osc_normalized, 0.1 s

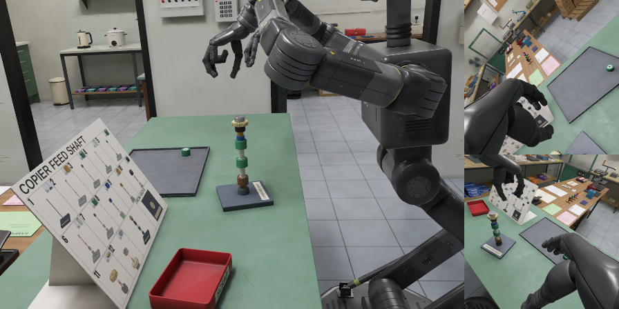R 375 -193 338, -16 39 -91, 92 39 0, 96, tips 15 -12 123, 21 106 124, 4 106 125, -13 107 122, -28 104 102. L 494 50 344, 10 5 -99, -99 9 -9, 35, tips 15 -22 124, 23 -72 125, 6 -72 125, -10 -40 66, -21 -39 59. Base. Camera 364 1199 540, 10 -93 -35, -99 -8 -6

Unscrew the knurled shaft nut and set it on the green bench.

[0.000, 0.000, 0.000, 0.000, 0.000, 0.000, -1.00, 0.000, 0.000, 0.000, 0.000, 0.000, 0.000, 0.000, 0.000, 0.000, 0.000, 0.000, 0.000, 0.000, 0.000, 0.000, -0.048, 0.105, -0.040, -0.003, 0.016, -0.021, 0.27, 0.000, 0.000, 0.000, 0.000, 0.000, 0.000, 0.000, 0.000, 0.000, 0.000, 0.000, 0.000, 0.000, 0.000, 0.000, 0.000, 0.000, 0.000]
